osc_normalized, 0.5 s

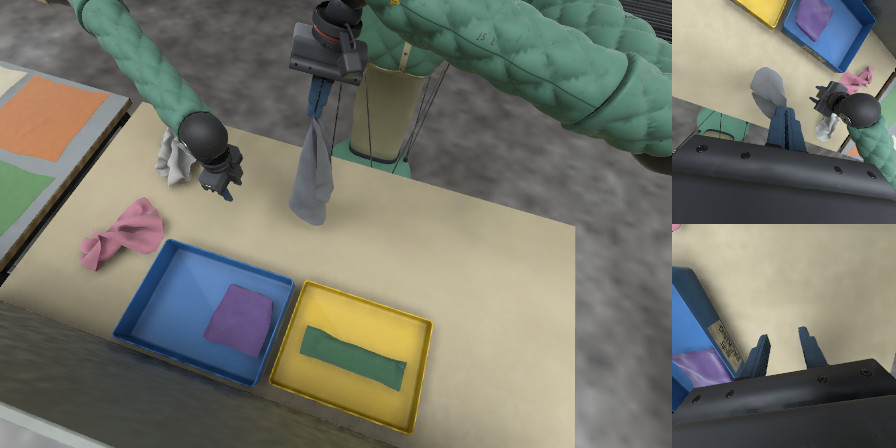R 688 -272 144, 1 -1 -100, -100 2 -1, 40. L 616 -62 431, 24 -17 -96, 27 -93 23, 2. Base. Camera 988 84 847, -39 -9 -92, -31 95 4

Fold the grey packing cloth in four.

[0.000, 0.000, 0.000, 0.000, 0.000, 0.000, 0.26, -0.100, -0.028, -0.071, -0.104, 0.110, 0.512, 1.00, 0.000, 0.000, 0.000]
